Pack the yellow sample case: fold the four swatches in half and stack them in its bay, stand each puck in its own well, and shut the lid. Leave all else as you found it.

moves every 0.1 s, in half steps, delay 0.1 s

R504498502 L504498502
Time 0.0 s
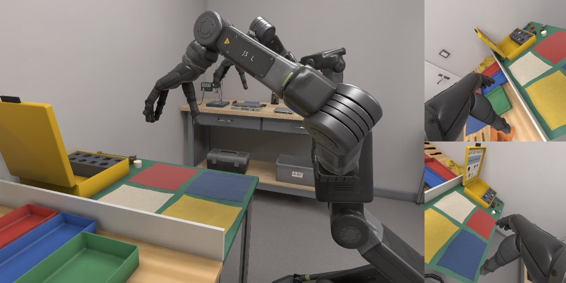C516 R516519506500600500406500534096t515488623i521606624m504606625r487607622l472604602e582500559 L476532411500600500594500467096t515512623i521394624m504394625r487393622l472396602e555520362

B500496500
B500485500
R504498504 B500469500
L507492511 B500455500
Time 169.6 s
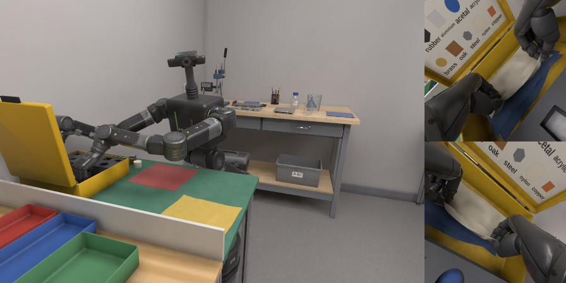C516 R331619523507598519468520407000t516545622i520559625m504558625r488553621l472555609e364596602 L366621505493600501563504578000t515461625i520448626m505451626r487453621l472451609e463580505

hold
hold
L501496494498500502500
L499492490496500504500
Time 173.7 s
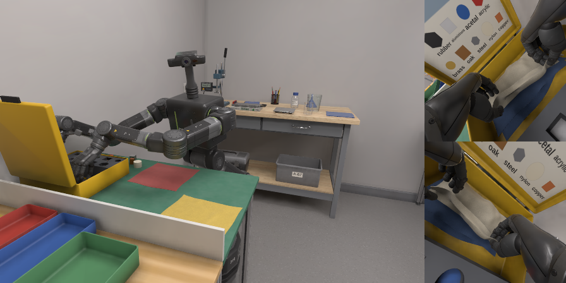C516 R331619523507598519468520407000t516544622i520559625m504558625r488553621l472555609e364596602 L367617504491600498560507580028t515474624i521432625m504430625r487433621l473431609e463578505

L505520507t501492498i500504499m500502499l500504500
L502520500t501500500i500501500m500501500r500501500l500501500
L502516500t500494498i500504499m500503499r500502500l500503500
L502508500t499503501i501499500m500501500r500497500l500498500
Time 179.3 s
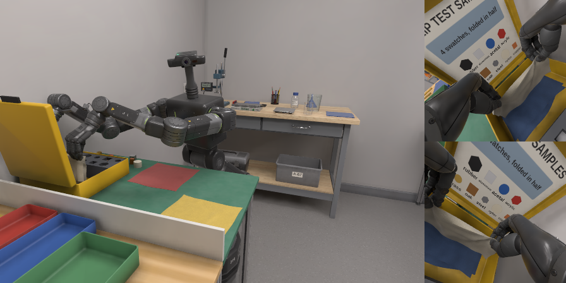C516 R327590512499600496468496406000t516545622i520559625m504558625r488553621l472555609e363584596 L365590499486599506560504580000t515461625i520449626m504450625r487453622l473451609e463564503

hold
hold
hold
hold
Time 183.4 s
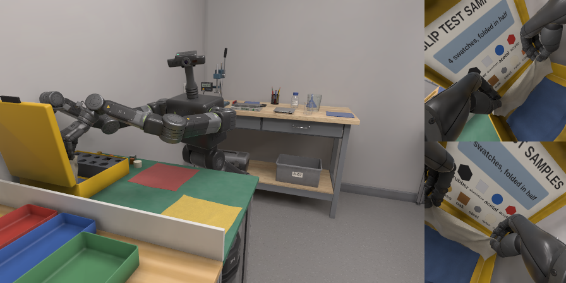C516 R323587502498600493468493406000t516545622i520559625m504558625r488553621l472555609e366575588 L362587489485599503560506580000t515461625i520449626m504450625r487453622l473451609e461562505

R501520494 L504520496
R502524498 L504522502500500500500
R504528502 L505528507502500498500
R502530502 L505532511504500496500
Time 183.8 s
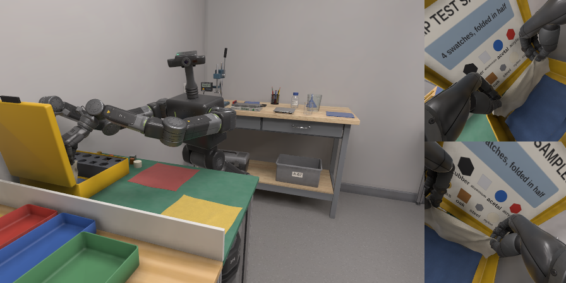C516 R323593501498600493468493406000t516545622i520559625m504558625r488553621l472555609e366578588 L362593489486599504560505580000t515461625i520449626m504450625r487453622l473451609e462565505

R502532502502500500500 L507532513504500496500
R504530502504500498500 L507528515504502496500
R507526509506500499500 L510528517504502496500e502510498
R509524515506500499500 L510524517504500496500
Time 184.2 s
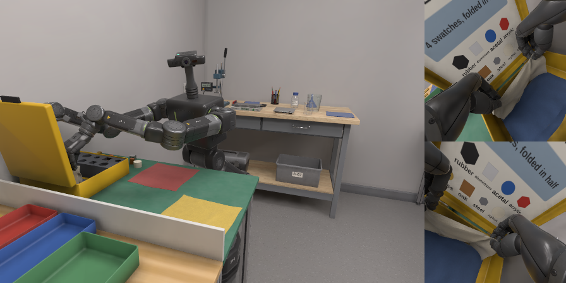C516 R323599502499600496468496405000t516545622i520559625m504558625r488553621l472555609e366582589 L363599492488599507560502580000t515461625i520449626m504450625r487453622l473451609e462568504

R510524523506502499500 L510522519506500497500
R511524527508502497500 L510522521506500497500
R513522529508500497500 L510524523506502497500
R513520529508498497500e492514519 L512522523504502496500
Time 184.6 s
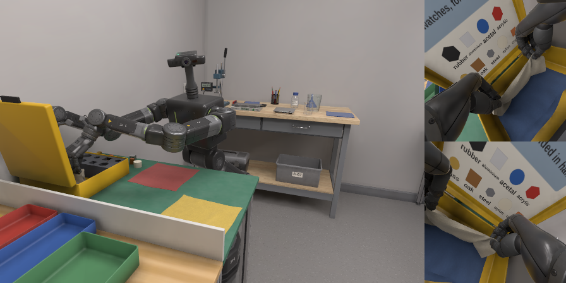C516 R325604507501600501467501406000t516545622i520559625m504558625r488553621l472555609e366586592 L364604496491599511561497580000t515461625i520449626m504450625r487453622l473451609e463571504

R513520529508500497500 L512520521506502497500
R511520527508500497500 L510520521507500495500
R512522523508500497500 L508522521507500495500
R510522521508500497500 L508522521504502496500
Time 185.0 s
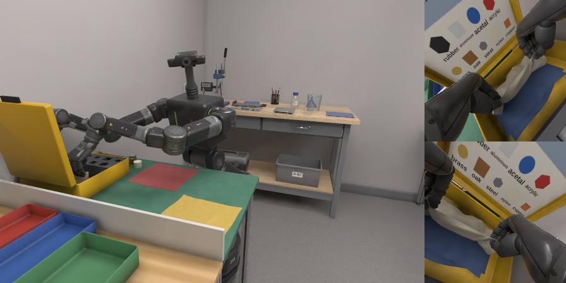C516 R327609513503600507467507406000t516545622i520559625m504558625r488553621l472555609e364590596 L366609501494599515561492579000t515461625i520449626m504450625r487453622l473451609e462574505

R510520521508500499500 L510522519504502496500
R510520521506500499500 L511520515506500497500
R510518521506500497500 L508518517507500495500
R508518519506500497500 L506516517506502497500
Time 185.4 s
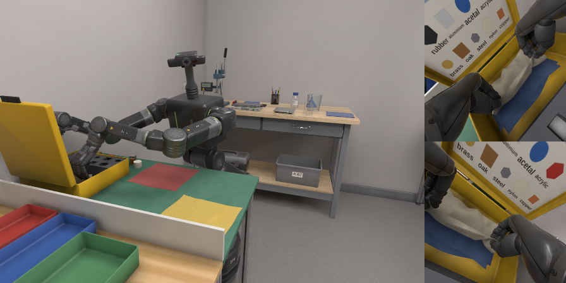C516 R329614517505599511467512406000t516545622i520559625m504558625r488553621l472555609e364593599 L367614504497598519561487578000t515461625i520449626m504450625r487453622l473451609e463576505

R508516517506500499500 L506516517504502496500
R510516517506500499500 L509518515504500496500
R510516517506500499500 L509516515504500496500
R507514515506500499500 L507514513504502496500
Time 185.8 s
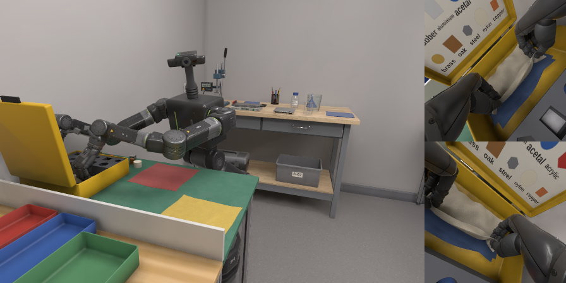C516 R330618521506599516468517407000t516544622i520559625m504558625r488553621l472555609e364595601 L369618508500598522561483577000t515461625i520449626m504450625r487453622l473451609e462579506

R507512513506500499500 L507512513504502496500
R507510511504500498500 L507510511504500496500
R505506507 L505504507
hold
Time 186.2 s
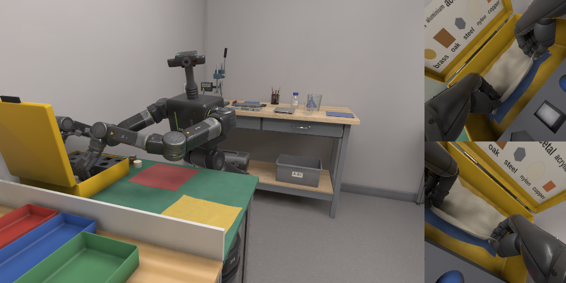C516 R331620523507598519468520407000t516544622i520559625m504558625r488553621l472555609e364597602 L369620510502597525561479576000t515461625i520449626m504450625r487453622l473451609e462580506

L502498500
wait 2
Rt501511496i500490497 Lt502477491i500513495m501505497
Rt500504498i500494498m501497498r500503501l500503500 Lt502484494i500508497m501503498r500498500l499498500
R502496500t499490502i501503500m500505500r500510501l500509500 L502496498t501498498i501497500m500495500r500492500l498491500
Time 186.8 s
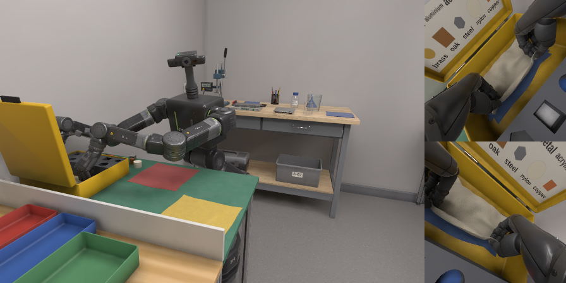C516 R331620523507598519468520407000t516544622i521559625m504558625r488553621l472555609e364597602 L369620510502597525561479576000t515461625i521449626m504450625r487453622l473451609e462580506

R502494500t499489502i500501500m500503500r500507500l500507500 L502494500t500498499i500498500m500497500r500494500l500496499
R504488504t499483502i500508500m500508500r500509500l500509500 L504488504t500504499i500492499m500491500r500490500l500491500
R507480511t500493501i500503500m500502500r500503500l501503500 L507480513t500500499i500493499m500497500r500497500l501498500
R508470517t500492500i500507500m500506500r500507500l501507500 L509470515498500502500t500506499i500489497m500494500r500493500l500493500
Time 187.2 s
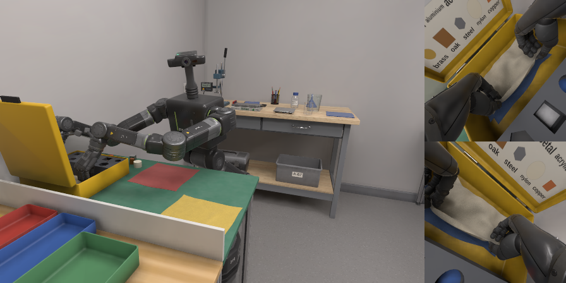C516 R331619523507598519468520407017t515531624i521563625m504563625r488562622l472565609e364596603 L369619510502597525561479576003t515463624i521446626m504444625r487444622l472443609e462579506

R508462517496500502500t500498500i500502500m500502500r500503500l500503500 L508464517498500504500t500502500i500496500m500499500r500498500l500497500e503482494
R507454515492500503500t500493500i500507500m500507500r500508500l500508500 L509454513493500505500t500507500i500494501m500494500r500493500l500492500
R505448513487500505500t500498500i500502500m500502500r500503500l500503500 L507446509491498507500t500504500i500497501l500495500
R505438507485500505500t500493500i500507500m500507500r500507500l500507500 L506438505487498509500t500509500i500492500m500490500r500491500l500491500
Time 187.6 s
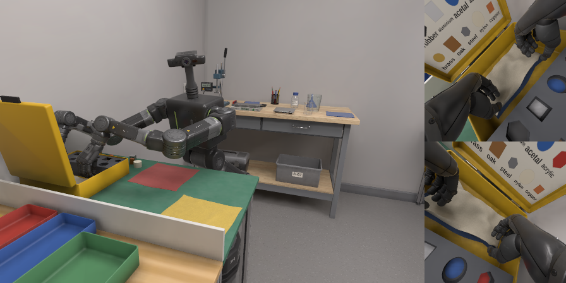C516 R332612526505599515468516407028t515526624i521568625m504568625r488569622l472571609e362596606 L370611513499598521562484577014t515468624i521438625m504439625r487438622l472436609e463575505

R504432500483500506500t500497500i500502500m500503500r500502500l500502500 L504434500485498511500t500502500i500498500m500497500r500498500l500498500
R500428496481500506500t500492500i500507500m500508500r500507500l500507500 L502430496485498512500t500506500i500494500m500494500r500494500l500494500
R501436494483500506500i500505500 L501436492487496513500t500510500i500491500m500491500r500491500l500490500
R500458496490500503500 L501458494491498507500t500511500i500489500m500489500r500489500l500489500
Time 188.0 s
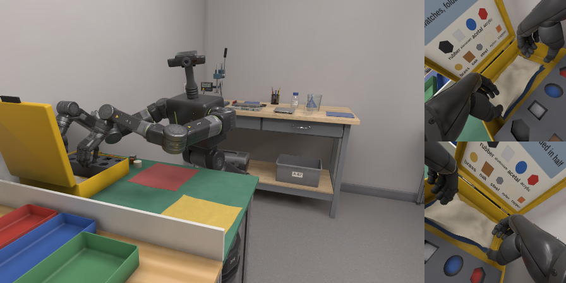C516 R332598526501600502467503406040t515520624i521574625m504575625r488575622l472577609e361593607 L370598512491599511561497579026t515474624i521432625m504432625r487432622l472430609e464570503

R502482498496500502500 Li500493500
Rl500501500 Lm500497500
hold
L504498502
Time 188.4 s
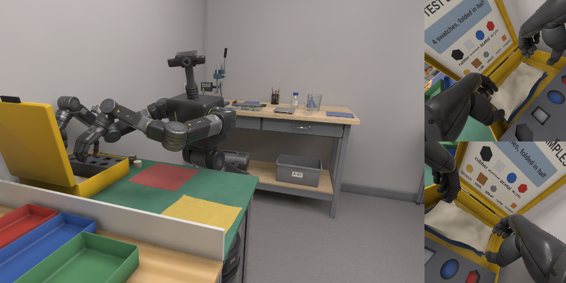C516 R331595525500600499467499406046t515517624i521577625m504577625r488577622l472580609e360593607 L370595512489599508560500580045t515483624i521423625m504423625r487422622l472421609e463569503

B498501501
B490505503
B479512505
B468518508
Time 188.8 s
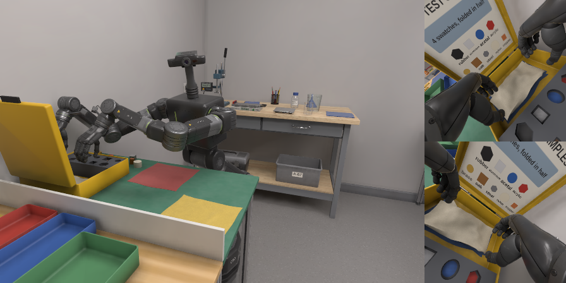C516 R334596525501600499468500405046t515516624i521577625m504577625r488578622l472580609e365593607 L372596512490599509560499580045t515483624i521423625m504423625r487422622l472421609e469569505

B459523511
B451527514
L502498500 B446530515
B442531515
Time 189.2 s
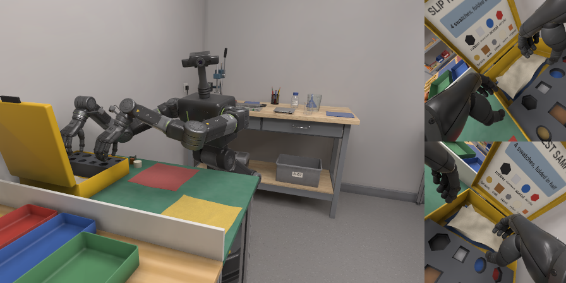C516 R361595529500600499472499404046t515516624i521577625m504577625r488578622l472580609e386593611 L400595517489599508557500582045t515483624i521423625m504423625r487422622l472421609e494569512

B442531515
B442532516
B445530515
B451527513
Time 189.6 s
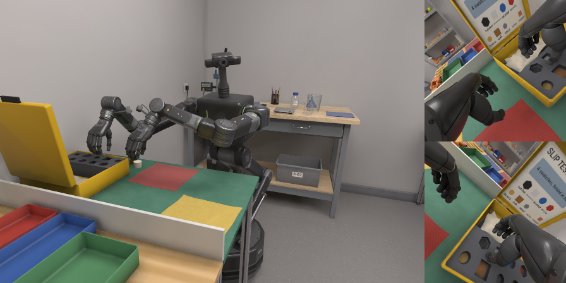C516 R387595533500600499475499403046t515516624i521577625m504577625r488578622l472580609e411593617 L426595523488599508553500584045t515483624i521423625m504423625r487422622l472421609e523569524

B458523511
B468518509
B477513507
B488507504
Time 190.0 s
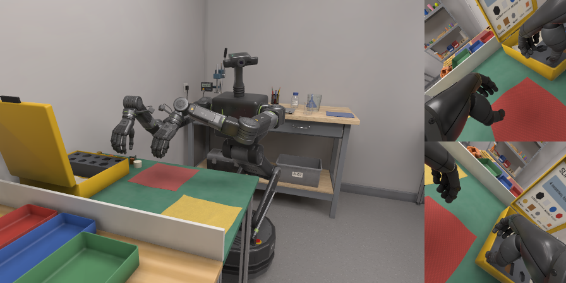C516 R407595537500600499478499402046t515516624i521577625m504577625r488578622l472580609e427593621 L447595528488599507551500586045t515483624i521423625m504423625r487422622l472421609e541569531

hold
hold
hold
hold
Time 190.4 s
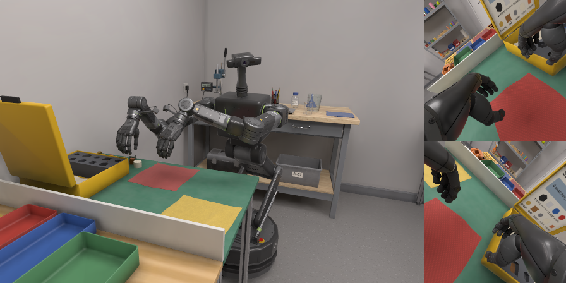C516 R408596537501600499479500402046t515516624i521577625m504577625r488578622l472580609e428593621 L448595528488599507550499586045t515483624i521423625m504423625r487422622l472421609e542569531

hold
hold
hold
hold
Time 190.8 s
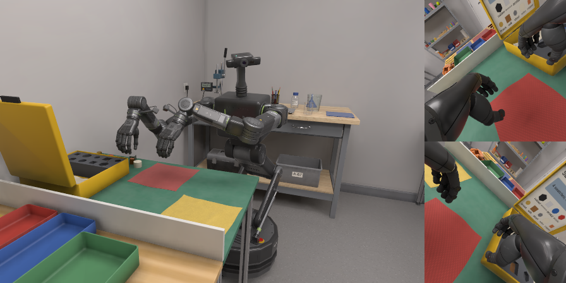C516 R409595537500600499479499402046t515516624i521577625m504577625r488578622l472580609e428593622 L449595529488599507550500586045t515483624i521423625m504423625r487422622l472421609e542569531

hold
hold
R509500507t500497500i500504500m500503500r500503500l500503500 L510500503t500503500i500497500m500497500r501497500l501497500
R515504512i500503500 L516504506498500500500m500498500
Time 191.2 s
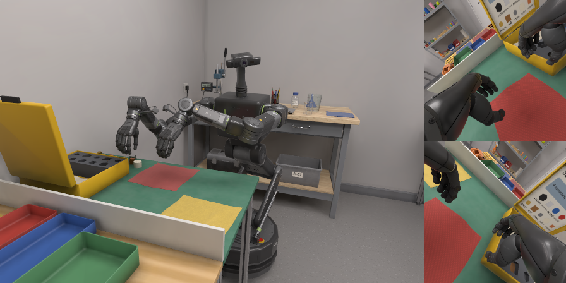C516 R409595537500600499479499402046t515516624i521577625m504577625r488578622l472580609e428593622 L449595529488599507551500586045t515483624i521423625m504423625r487422622l472420609e543569531

R520508516500500498500t500493500i500507500m500506500r500507500l501504500 L519510506498500498500t500507500i500493500m500494500r500494500l500494500
R520510516t500497500i500502500m500502500r500503500l500502500 L519510508498500498500t500502500i500498500m500498500r500498500l500498500
R522512516498502496500t500493500i500507500m500506500r500507500l500507500 L521512508t501507500i500494500m500493500r500494500l500494500
R522512516t500498500i500502500m500502500r500502500l500503500 L521512508498500498500t501502500i500499500m500498500r500498500l500498500
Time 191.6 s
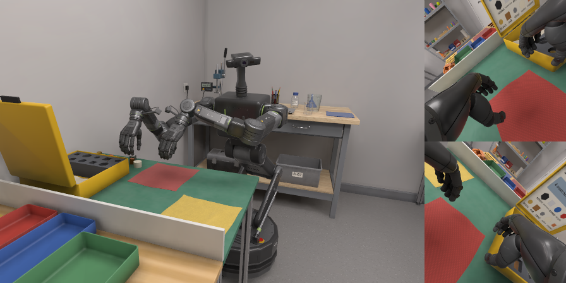C516 R412597540501600499479499402056t515511624i521582625m504582625r488583622l473584609e428597625 L452597530489599506551500586055t514488624i521418625m504418625r488417622l472415609e545571530

R524514519500500498500t500493500i500507500m500507500r500506500l501503500 L521514508498500498500t500507500i500493500m500493500r500493500l500494499
R524516519500500498500t500499500i500501500m500502500r500501500l501500500 L521516508t500501500i500498500m500499500r500498500l500499500
R524516519t500494500i500506500m500507500r500506500l499507498 L523518508498502498500t500507500i500493500m500494500r500494500l500495498
R522518516500500498500t501498500i500501500m500502500r500502500l499504499 L521518508t500502500i500499500m500499500r500499500l500499500
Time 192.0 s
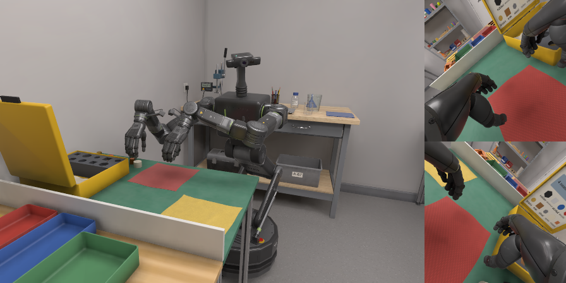C516 R417601544503600498478499403067t514506624i521588625m504588625r487588622l473588609e429602629 L456601531490599505551501586065t515493624i521413625m504413625r488412622l472410609e548573528

R520520516500500498500t501493500i500507500m500507500r500507500l499507497 L521520508498500498500t500507500i500494500m500493500r500494500l500495498
R520520516500500496500t500498500i500502500m500501500r500502500l500502499 L519522508498500498500t500502500i500499500m500498500r500498500l500497499
R521522514t500493500i500507500m500506500r500506500l500506498 L517522508t500507500i500493500m500493500r500493500l500494497
R519522514t500498500i500502500m500502500r500502500l500501500 L517522508498500500500t500502500i500498500m500498500r500498500l500498499
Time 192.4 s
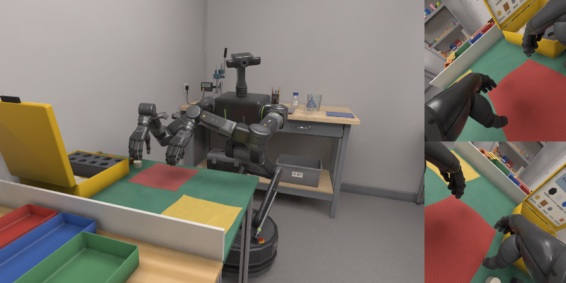C516 R421605547505600498478499402077t515501624i521593625m504593625r487593622l472594607e429606632 L460605533492600504551501586076t515499624i521408625m504408625r488407622l472406607e550576527

R515524512498500498500t500493500i500507500m500507500r500507500l500505498 L516524506t500507500i500493500m500493500r500493500l500495498
R513522509t500498500i500502500m500502500r500502500l500502499 L514526505498500498500t500502500i500498500m500498500r500498500l499496498
R511524507t500493499i500504500m500507500r500507500l500506497 L510524503t500507500i500495500m500493500r500493500l499493497
R509522507t500498500m500503500r500503499l500503499 L508524503t500502500i500498500m500497500r500497500l500496498e506508499
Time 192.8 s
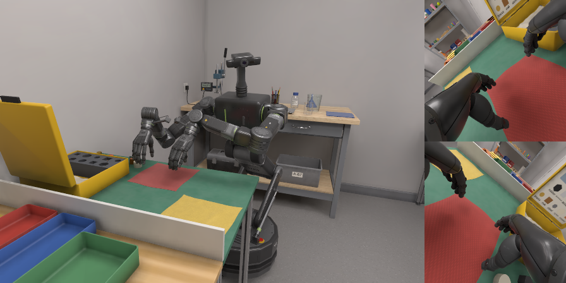C516 R424611549506600497478499402089t515495624i521599625m504599625r487599622l472598605e431610636 L462611534493600502551502586089t515505624i521402626m504402625r487401622l472403606e552579527

R508524505t500493499i500506499m500508500r500508499l500506497 L508526503t500506499i500493499m500492500r500492499l500493496
R506522503i500505499 L506524503t500504499l500495497
R504524502i500504499r500504500 L504524500i500496499
R502524502 L502524498
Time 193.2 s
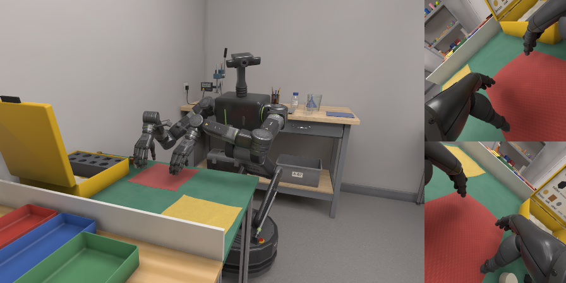C516 R424617550506600497478499402096t515488623i521605624m503606625r487607621l472604602e432613638 L463617534493600502551502586096t515511623i521395624m504394626r487394621l472396602e553582527

R502524500 L502524500
R502522500 L502524500
R502520500 L502522500
R502520500 L502520500
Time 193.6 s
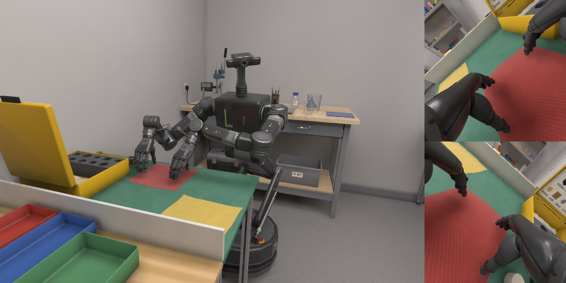C516 R424621550506600498478499402096t515488623i521606624m503607625r487607621l472604602e433615640 L463622534493600502551501586096t515512623i521394624m504394626r487393621l472396602e554585528

R502518500 L502518502
R502516500 L502516500
L504508500
hold
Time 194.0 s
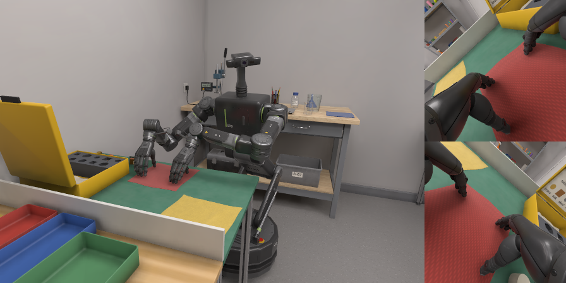C516 R424625550506600497478499402096t515488623i521606624m503607625r487607621l472604602e434616642 L463625534493600502551502586096t515512623i521394624m504394625r487393621l472396602e554587528

Rm501500500
L502500500
hold
R504498500
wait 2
R502500502498500500500t500502501i500498501m500496500r500497500l500499501 Lt500498501i500502501m499503500r500503500l500502501
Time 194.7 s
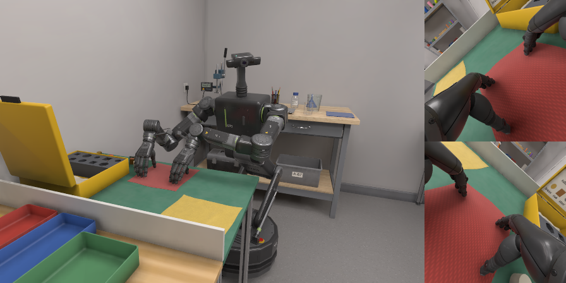C516 R424625550506600497478499402096t515488623i521606624m504607625r487607621l472604602e434617642 L463626534493600502551502586096t515512623i521394624m504394625r487393621l472396602e554587528

hold
Rm500495500 Lt501500500i500501500m499501500r500502500l500499500
R502498500t500503501i500497501m500498501r500497500l500498501 Lt500491502i500504501m500504500r500505500l500502502
Rt500508502i500495501m500498500r500494500l500496502 Lt500485504i500507502m500506501r500506500l500505503
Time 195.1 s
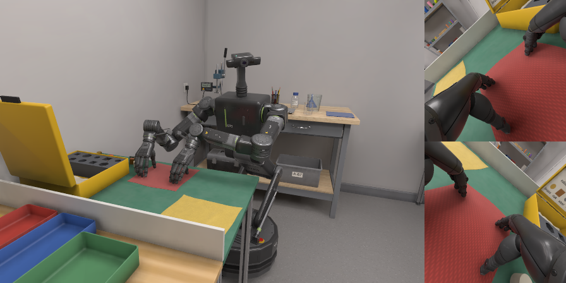C516 R424626550506600496478498403096t515489623i521603625m504604625r487603621l473601604e434617642 L463626534493600502551502586096t515511623i521397625m504394625r487397621l472396603e554587528

Rt500514503i500492502m500497501 Lt500478504i500511503m500509501r500506500
Rt500522504i500489502m500494501r500496500 Lt501481503i500509502l500503502
Rt501522503i500490501m500493501r500497500l499500500 Lt501483502i500507501m500507500
Lt501487501m500505500r500501500l500501501
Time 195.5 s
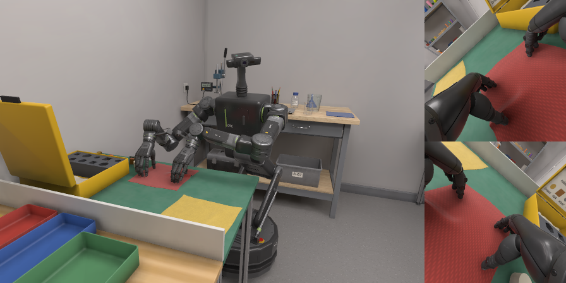C516 R424625550506600497478498403079t515501626i521591627m504599626r487597621l473596607e434617642 L463625535493600503551501586076t515496627i521408628m504402626r488403621l472403606e554587528

Rt501514501i500496500m500497500r500498500 Lt501487501i500503500m500504500r500502500l500501501
Rt500512500i500497500m500497500r500498500l499500500 Lt501487500i500503500m500503500r500503500l500502501
Rt500510500i500498500r500498500 Lt501488500
Rt500511500i500498500r500498500 Lt501488500m500503500
Rt500511499i500498499m500498499r500497500l501500500 Lt501488499i500502499m500503500r500502500l500502501
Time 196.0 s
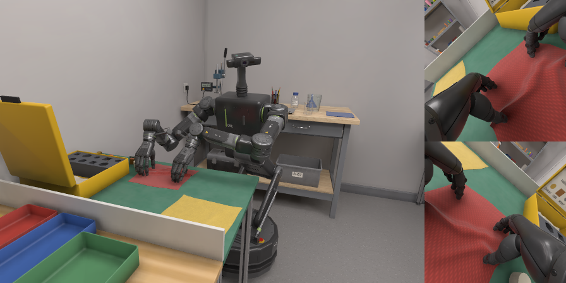C516 R424625550507600497478499402069t515507627i521586627m504595626r487595621l472594608e434616642 L463625535494600503551501586070t515494627i521412628m504405625r488406621l472404607e554586528

Rt500512499
Ri500498499m500497499r500498500l500499500 Lt501488499i500502499m500502500r500502500
Rt501513498i500496499m500495500r500496500l500497501 Lt501487499i500503500m500504500r500504500l501503501
R502502498t500489498i500506499m500499500r500499500l500498501 Lt501487499i500504500m500505500r500504500l501504501
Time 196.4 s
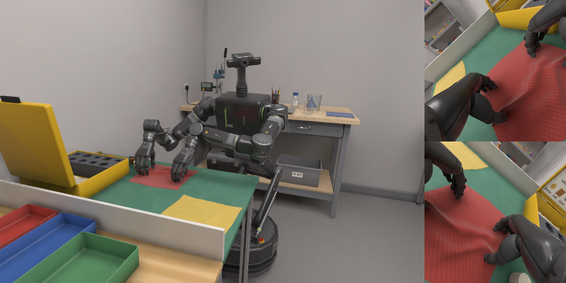C516 R424625550507600497478499402062t515511626i521584626m504592625r488592621l473592608e434616642 L463625535494600503551501586064t515490626i521415627m504407625r488408621l472406608e554586528

Ri500504499m500496500r500496500l500498501 Lt501487498i500504499m500505499r500505500l500504501
R502502498498500502500t500493499 Lt501487498i500504499m500505500r500504500l500504501
Rt500496499m500499500r500499500 Lt501486497i500506498m500508499r500507500l500506501
Rt500506500i500497500m500499500r500495500l500495500 L502502498496500502500i500507499m500509500r500510500l500510500
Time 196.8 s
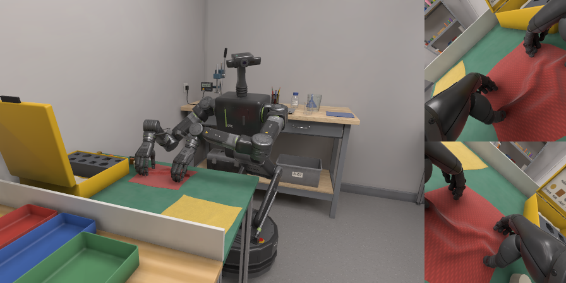C516 R424625550506600497478498402067t515505624i521587625m504588625r488588621l473590609e434617642 L463625534493600503551501586051t516483625i521420626m504413625r488413621l472412609e554587528

Rt500513500i500493500m500497500r500494500l500494500 Lt500495499m500510500r500511500l500511500
Rt500512500i500494500 Lt499501500r500509500l500508500
Rt500515499i500494500m500496500r500497500l500498500 Lt499502501
R502500500t500516499i500493500m500495500r500496500l500497500 Lt499506501i500497500m500502500r500499501l500499500
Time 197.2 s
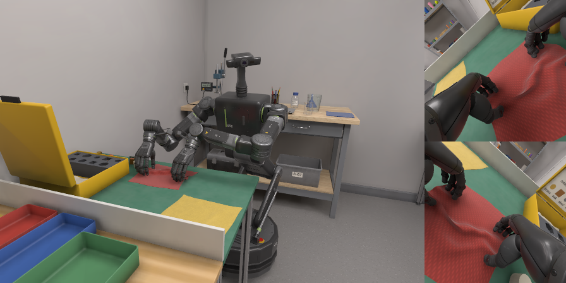C516 R424625550506600497478498402058t515511624i521581625m504586625r488582621l473584609e434617642 L463625534493600501551503586038t516476623i521426625m504420625r488425621l473424609e554587528

Rt500511499i500495500r500495500l500496500 Lt500511501i500492500m500498500r500492501l500492500
Rt500505500m500495500r500494500l500494500 Lt499514501i500490500m500495500r500489500
Ri500498500m500495500r500494500l500494500 Lt499515501
Ri500499500r500495500l500495500 Lt499515500m499496500l500495500
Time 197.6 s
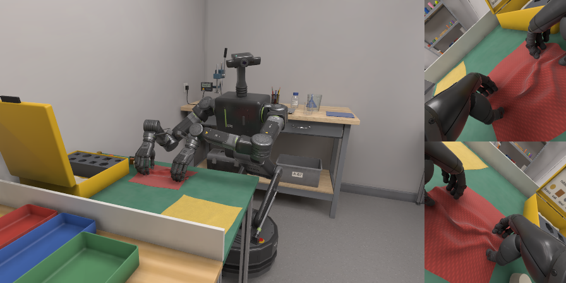C516 R424625550506600496478498402043t515520624i521575625m504582625r488577621l473579609e434617642 L463625534493600501551503586048t515481624i521418625m504417625r488417622l472417610e554586528

Rt499500500m500496500r500496500 Lt500515500
Ri500499500r500497500l500497500 Lt500514500
Lt500511500m500501500
Rt500499500
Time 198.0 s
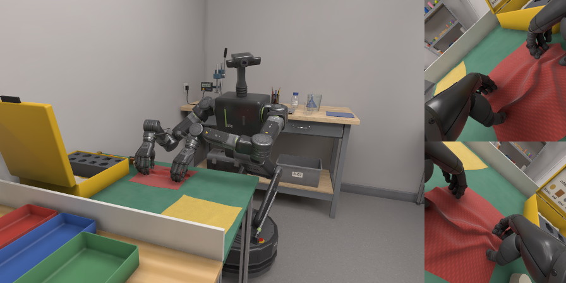C516 R424625550506600496478498402041t515520624i521574625m504579625r488572621l473574609e434617642 L463625534493600502551502586061t515491624i521416625m504415625r488415621l472413610e554586528

Rm500498500r500499500l500499500
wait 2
R502498502494502501500 L504502502498500502500t500505500
R502496502490502501500i500501500r500502500l500502500 L504500502496500504500t500501500i500502500m500502500r500502500l500501500
R502496498t500498500i500502500r500504500l500504500 Lt500496500i500503500m500501500r500506500l500506500
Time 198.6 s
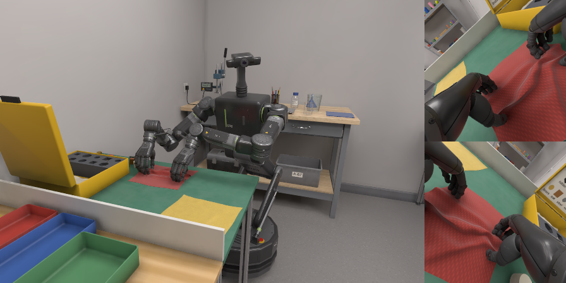C516 R424625550506600493477494403040t515520624i521574625m504577625r488571621l472573609e435618644 L463625534492600501551503586062t515494624i521416625m504416625r488415621l472413610e554587528

R501498492496500502500m500499500r500506500l500505500 L502502502t500489500i500506500m500502500r500506500l500507500
R499498488r500504500l500504500 Lt500496500i500503500m500503500r500503500l500502499
R497500488500500500500t500500501 L500502498t500495500i500504500m500505500r500502500l500502499
R499502490504500498500 Lt501498500i500500501m501500500r500503500l500502500
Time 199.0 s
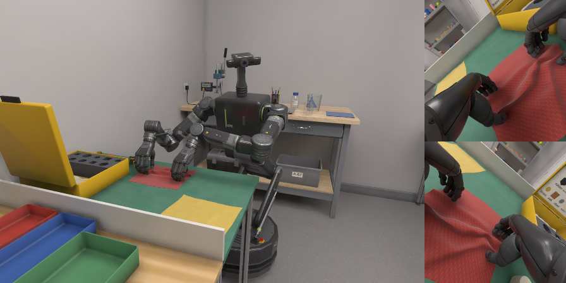C516 R424625548505599491477493403045t515516624i521575625m504576625r488576621l472578609e435618642 L463625534492600500551504586056t514492624i521421625m504420625r488421621l472418609e554587528

R501502492508500499500t499504500i500498500m500498500r500498500l500498500 L500502496t501490500i500504500m500501500r500504500l500504500
Rt500507499m500499500r500495500l500495500 L500502496t501481498i500508499m500503499r500504500l500504500
R501502494t500504499m500498500r500498500l500498500 Lt502476497i500511498m500505499
Rm499500500r500497500l500497500 L500502496t502477497i500509499m500506499r500503500l500503500
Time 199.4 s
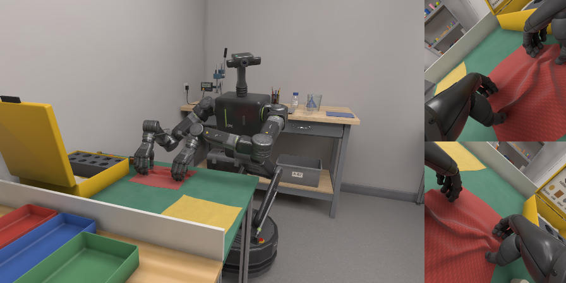C516 R424625547506600495477497403043t515516624i521574625m504575625r488573621l472575609e434616640 L463625534492600501551504586039t515480623i521429624m504423624r488425621l472423609e554587528

R501500494t500508499i500497500m500498500r500497500l500497500 Lt501483497i500509499m500507500r500506500l500506500
R501500494t500501500i500498500m500498500r500498500l500498500 L500498498t501489498i500507499m500508500r500507500l500507500
R503500492i500496500m500495500r500496500l500496500 Lt500492498i500507499m500508499r500507500l500507500
R503500494i500496500m500495500 L500498500t500494499i500506499m500507499r500506500l500506500
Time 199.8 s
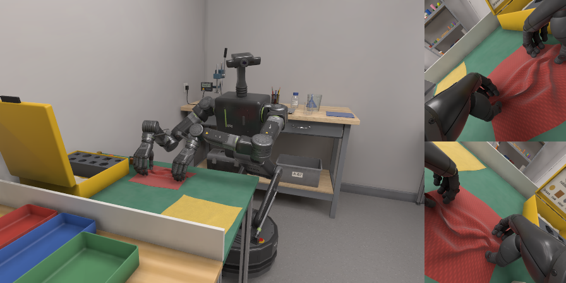C516 R423625546506600495477497403042t515514624i521570625m504571625r488569621l472571609e434616639 L463626533492600500551504586011t517462620i521439623m504432624r488433621l472431609e554587528

R503500494i500496500m500495500r500496500l500496500 Lt500495499i500506499m500506499r500506500l500506500
Rt500503500i500498500m500498500r500497500l500497500 Lt500496499r500505500
R502500496t500512499i500497499m500499499r500497500l500497500 L502498498t500496499i500504500m500504500r500505500l500504500
Rt501520497i500494498m500497498r500497500l500497500 Lt500498500l500503500
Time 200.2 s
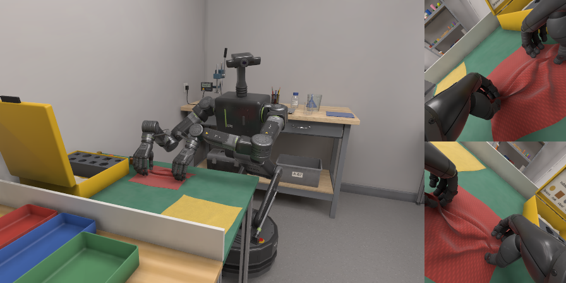C516 R423625545506600495477497403039t515514624i521567625m504568625r488566621l472568609e435616638 L462626533492600500551504586004t516459620i521443623m504437623r488439622l472437609e554587528

Rt502525496i500491498m500496499 Lt500500501i500502501m500502501r500503500l500503500
Rt501519496i500492498m500495499r500497500l500497500 Lt499503502i500501501r500503500l500503500
Rt501511498i500493499m500495500r500496500l501496500 Lt499504502i500500501r500503500l500503500
R502496500t500507498i500494499m500494499r500495500l501495500 Lt499505502m500501501r500503500l501503500
